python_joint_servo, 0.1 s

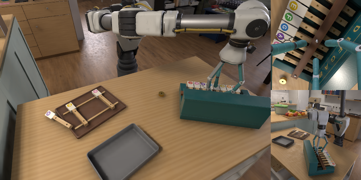R joints 123 -4 -96 44 -74 97 -99, 687 145 91, -2 -1 -100, 84 -54 -1, 46, tips 0 -30 199, 25 15 200, -26 15 200. Torso joints 139. Base. Camera 1036 -366 536, -70 29 -65, 39 92 0
arm.servo_j([2.141, -0.076, -1.674, 0.768, -1.294, 1.689, -1.725])
arm.gripper.move(0.046)
arm.move_thumb(0.000, -0.030, 0.199)
arm.move_index(0.025, 0.015, 0.200)
arm.move_middle(-0.026, 0.015, 0.200)
torso.move(0.139)
base.move(0.000, 0.000, 0.000)

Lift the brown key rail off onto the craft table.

arm.servo_j([2.135, -0.106, -1.679, 0.716, -1.301, 1.680, -1.739])
arm.move_index(0.026, 0.015, 0.199)
